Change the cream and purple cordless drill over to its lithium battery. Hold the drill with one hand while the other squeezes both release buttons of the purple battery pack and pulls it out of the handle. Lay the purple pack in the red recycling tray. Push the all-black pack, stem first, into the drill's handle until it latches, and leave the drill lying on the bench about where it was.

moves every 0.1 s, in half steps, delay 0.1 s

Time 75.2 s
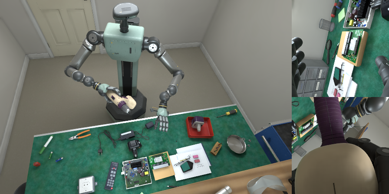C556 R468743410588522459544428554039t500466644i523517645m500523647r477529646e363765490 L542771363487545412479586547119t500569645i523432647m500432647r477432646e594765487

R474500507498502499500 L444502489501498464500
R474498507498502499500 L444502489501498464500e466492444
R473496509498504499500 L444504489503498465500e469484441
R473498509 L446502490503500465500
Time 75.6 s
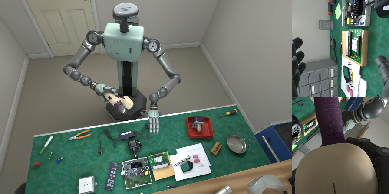C556 R462745411587523457545428553039t500466644i523517645m500523647r477529646e360765494 L529772360500548412503588548119t500569645i523432647m500432647r477432646e587764475

R474498507497502501500 L446502490501500464500
R474498507497502501500 L446504490501498464500
R476498508498502499500 L448506491503500465500
R476498508498502499500 L452506492506504468500
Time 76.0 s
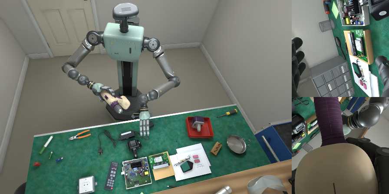C556 R457746412586524455546428552039t500466644i523517645m500523647r477529646e356764499 L517773357514547413527583549119t500569645i523432647m500432647r477432646e580756462

R477498508497502501500 L461508496509508471500
R481496510497502501500 L470512499513512473500
R484494509499502504500 L478514502516516476500
R484496509499502504500 L485514505519520479500
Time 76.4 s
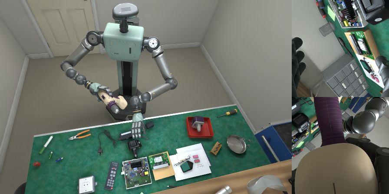C556 R452747413585525454548429551039t500466644i523517645m500523647r477529646e353763502 L509776356518550415548570552119t500569645i523432647m500432647r477432646e573757457

R484496507 L490516505521520480500
R484496509497502501500 L489516506523520479500
R484496509499502504500 L487516506523520479500
R484496509499502504500 L488516504521520480500
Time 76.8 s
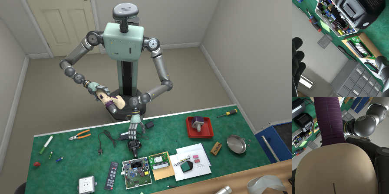C556 R448748414584527453550430550039t500466644i523517645m500523647r477529646e351761504 L506780357514561422567553553119t500569645i523432647m500432647r477432646e563765458

R484496509497502503500 L490516505521520480500
R486496509497502503500 L490516505521520480500
R486496509 L488516504521520480500
R484494507499502504500 L490514505521520480500
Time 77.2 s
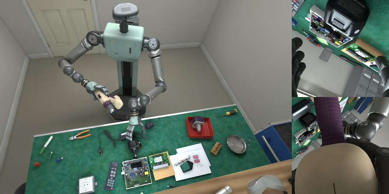C556 R444749415583529452553431549039t500466644i523517645m500523647r477529646e349760507 L503784357512570430582533548119t500569645i523432647m500432647r477432646e552768457

R484494507 L490514505523520479500
R486494509497502503500 L490514505521520478500
R486496509 L488514504520518482500
R488494508499500502500 L492512505517516483500
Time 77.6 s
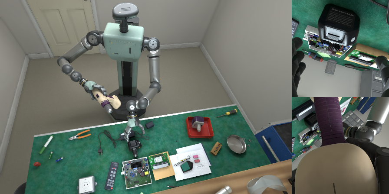C556 R441749416581532451556432548039t500466644i523517645m500523647r477529646e346758510 L500789358514579440592512537119t500569645i523432647m500432647r477432646e540768455

R491494507499500502500 L493508506514514486500
R494494504 L496506505509508493500
L499502504506504496500
hold
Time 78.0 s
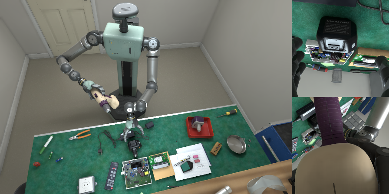C556 R438750417581533451556433548039t500466644i523517645m500523647r477529646e346757510 L499791358516583447596501529119t500569645i523432647m500432647r477432646e535766453

hold
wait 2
L503498503
R505492504 L506498502
R507490505 L507500503
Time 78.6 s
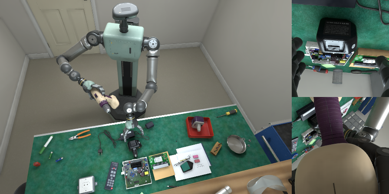C556 R439750417581533451556433548039t500466644i523517645m500523647r477529646e346757510 L499791358516583447596500529119t500569645i523432647m500432647r477432646e535766453

hold
hold
hold
L500504500
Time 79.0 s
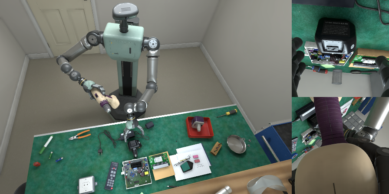C556 R439749417581533451556433548039t500466644i523517645m500523647r477529646e346757510 L499792358516583447596500529119t500569645i523432647m500432647r477432646e536766453

L500514496
L500526489
L502538484497500501500
L502548477
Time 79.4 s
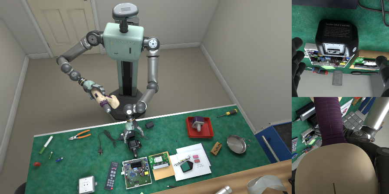C556 R439749417581533451556433548039t500466644i523517645m500523647r477529646e346757510 L498796356517583447596500529119t500569645i523432647m500432647r477432646e540763451

L505548476
L507544477
L509536478t500498500i500500499m500501500r500502500
L508526484t500494500i500504499m500505500r500505500
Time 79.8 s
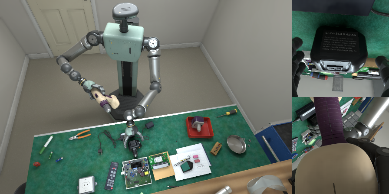C556 R439749417581533451556433548039t500466644i523517645m500523647r477529646e346757510 L499807350517583447596500529119t500569645i523432647m500432647r477432646e543759449

L506516490t500495500i500504500r500505500
L505508498i500505500m500504500r500505500
L503502499t500498500i500505500m500504500r500505500
Li500505500m500504500r500505500
